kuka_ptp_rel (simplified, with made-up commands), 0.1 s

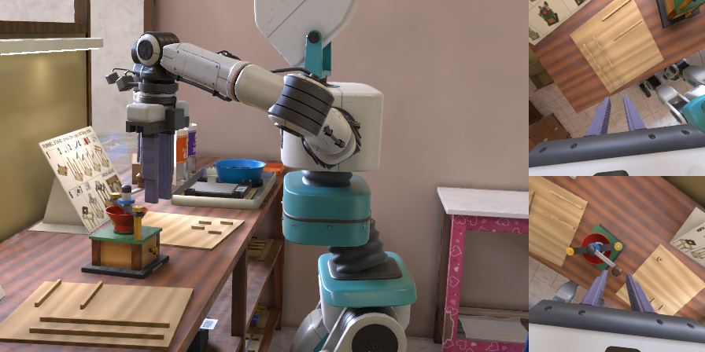R joints 110 32 -92 90 -73 95 -137, 481 -130 248, 3 6 -100, 29 -96 -5, 44. L joints 147 71 -124 110 -67 103 10, 370 370 273, 0 0 -100, -45 -89 0, 30. Torso joints 319. Base. Camera 170 1712 573, 1 -98 -19, -100 -1 3

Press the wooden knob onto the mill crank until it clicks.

R: PTP_REL {A1 1.02, A2 2.01, A3 0.73, A4 1.94, A5 0.92, A6 1.24, A7 0.34}
